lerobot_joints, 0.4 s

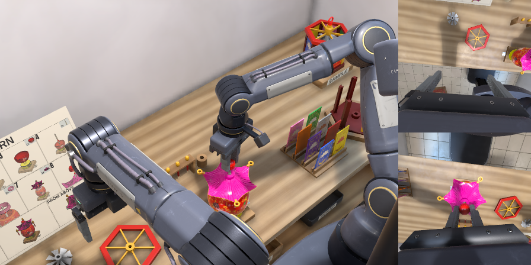R joints 3 40 53 99 -46 77 -125, 403 -20 229, 1 0 -100, -20 98 0, 25. L joints -17 1 -20 95 -20 84 -1, 377 321 341, 0 0 -100, 0 -100 0, 110. Torso joints 531. Base. Camera -161 541 1160, 53 -44 -72, -64 -77 -1
{"right_j1.pos": 3.0, "right_j2.pos": 40.3, "right_j3.pos": 52.9, "right_j4.pos": 99.5, "right_j5.pos": -46.5, "right_j6.pos": 77.4, "right_j7.pos": -124.5, "right_grip.pos": 23, "left_j1.pos": -17.2, "left_j2.pos": 0.9, "left_j3.pos": -20.2, "left_j4.pos": 94.9, "left_j5.pos": -19.9, "left_j6.pos": 83.6, "left_j7.pos": -0.9, "left_grip.pos": 100, "t1.pos": 530.7, "forward.pos": 0.0, "left.pos": 0.0, "turn_left.pos": 0.0}

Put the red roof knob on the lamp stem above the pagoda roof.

{"right_j1.pos": 3.1, "right_j2.pos": 41.1, "right_j3.pos": 52.5, "right_j4.pos": 99.3, "right_j5.pos": -46.5, "right_j6.pos": 77.4, "right_j7.pos": -124.8, "right_grip.pos": 13, "left_j1.pos": -17.2, "left_j2.pos": 1.0, "left_j3.pos": -20.2, "left_j4.pos": 94.9, "left_j5.pos": -19.9, "left_j6.pos": 83.6, "left_j7.pos": -0.9, "left_grip.pos": 100, "t1.pos": 530.7, "forward.pos": 0.0, "left.pos": 0.0, "turn_left.pos": 0.0}
